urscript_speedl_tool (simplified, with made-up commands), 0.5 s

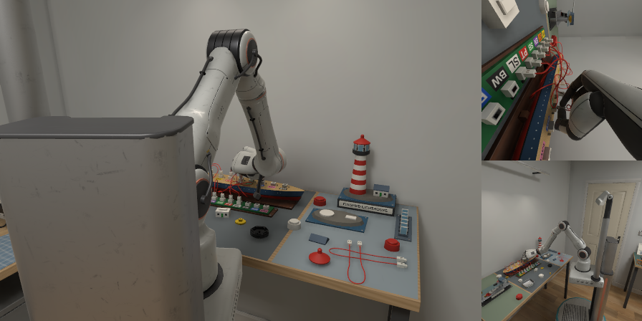R 37 454 1277, 28 58 77, -86 -20 47, 0, tips 22 53 155, 26 80 157, 9 64 88, -14 62 79, -32 59 72. Base. Camera 534, -1 29 96, 100 2 0

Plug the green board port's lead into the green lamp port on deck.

speedl(in_tool([0.007, 0.000, 0.003, 0.00, 0.00, 0.00]), a=5)
rq_move(255)
set_thumb([0.000, 0.000, 0.000])
set_index([0.000, 0.000, 0.000])
set_middle([0.000, 0.000, 0.000])
set_ring([0.000, 0.000, 0.000])
set_little([0.000, 0.000, 0.000])
set_base([0.000, 0.000, 0.000])
